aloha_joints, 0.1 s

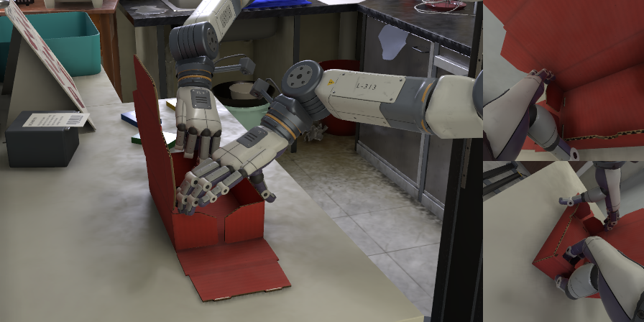R joints 36 43 -65 97 66 -45 -43, 488 -128 817, 18 -6 -98, 17 98 -3, 3, tips 16 39 122, 23 57 123, 6 57 123, -10 40 62, -21 39 56. L joints 38 25 -79 99 -7 -75 88, 522 49 822, 21 -1 -98, -97 -11 -20, 96, tips 15 36 107, 21 -129 107, 4 -132 108, -13 -130 104, -30 -124 84. Torso joints 787. Base. Camera 941 912 1311, -42 -82 -39, -89 46 0
[0.661, 0.438, -1.386, 1.720, -0.120, -1.316, 1.536, 1.00, 0.015, 0.036, 0.107, 0.021, -0.129, 0.107, 0.004, -0.132, 0.108, -0.013, -0.130, 0.104, -0.030, -0.124, 0.084, 0.631, 0.753, -1.130, 1.689, 1.148, -0.787, -0.743, 0.03, 0.016, 0.039, 0.122, 0.023, 0.057, 0.123, 0.006, 0.057, 0.123, -0.010, 0.040, 0.062, -0.021, 0.039, 0.056, 0.787, 0.000, 0.000, 0.000]

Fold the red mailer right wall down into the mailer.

[0.663, 0.435, -1.381, 1.701, -0.081, -1.303, 1.524, 1.00, 0.015, 0.036, 0.106, 0.021, -0.130, 0.107, 0.004, -0.120, 0.113, -0.012, -0.131, 0.104, -0.031, -0.126, 0.083, 0.668, 0.712, -1.158, 1.678, 1.063, -0.882, -0.665, 0.00, 0.018, 0.066, 0.109, 0.021, 0.045, 0.119, 0.005, 0.044, 0.117, -0.010, 0.040, 0.059, -0.020, 0.040, 0.055, 0.787, 0.000, 0.000, 0.000]
